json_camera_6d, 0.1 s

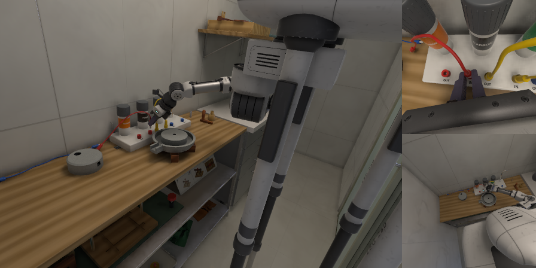R -248 -56 1054, -62 61 50, 34 -37 87, 12. Base. Camera 1325, 10 -90 -43
{"arm": {"position": [-0.248, -0.056, 1.054], "rotation": [-0.709, -0.705, -0.026, 0.337, -0.370, 0.866], "gripper": 0.012}, "base": [0.000, 0.000, 0.000]}

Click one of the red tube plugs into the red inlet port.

{"arm": {"position": [-0.248, -0.054, 1.055], "rotation": [-0.709, -0.705, -0.026, 0.337, -0.370, 0.866], "gripper": 0.000}, "base": [0.000, 0.000, 0.000]}
